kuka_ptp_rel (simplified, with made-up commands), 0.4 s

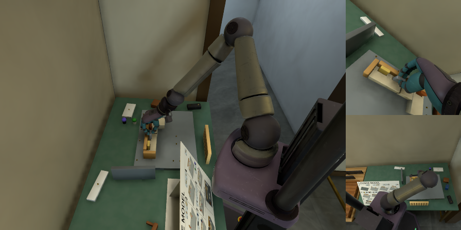R joints 52 56 40 113 23 -2 -82, 510 -55 97, -1 0 -100, 89 45 -1, 7, tips 14 36 124, 24 58 125, 6 59 125, -10 43 56, -22 42 51. Torso joints 795. Base. Camera 112 560 889, 31 -67 -68, -89 -45 4

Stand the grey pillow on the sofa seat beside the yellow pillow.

PTP_REL {A1 -0.81, A2 0.04, A3 -1.21, A4 -1.83, A5 1.34, A6 3.36, A7 1.32}
GRIP(0.0)
